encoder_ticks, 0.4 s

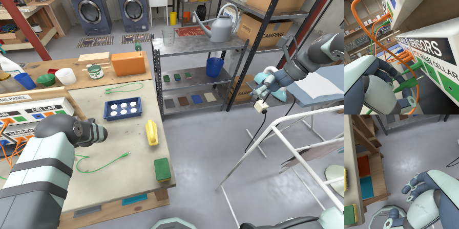R joints 167 43 4 92 34 -60 13, 461 -333 350, -19 80 -57, 59 -37 -72, 20, tips 14 17 91, 14 62 92, 5 37 62, -8 34 55. L joints 97 4 1 72 63 8 87, 571 458 68, 42 43 -80, 13 -90 -42, 4, tips 15 -27 91, 16 -47 92, 5 -38 54, -8 -36 47. Torso joints 826. Base. Head -8 49. Camera 132 -13 677, 65 -10 -75, -15 -99 0
3947,2540,2091,3094,2438,1364,2201,20,14,17,91,14,62,92,5,37,62,-8,34,55,3149,2090,2063,2867,2761,2139,3042,4,15,-27,91,16,-47,92,5,-38,54,-8,-36,47,826,0,0,2048,1952,2602

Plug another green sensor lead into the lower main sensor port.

3947,2540,2090,3095,2438,1364,2201,20,14,17,90,13,62,92,5,37,62,-9,34,56,3139,2087,2058,2835,2753,2125,3020,0,16,-31,89,16,-43,89,5,-38,54,-8,-35,48,826,0,0,2048,1952,2602
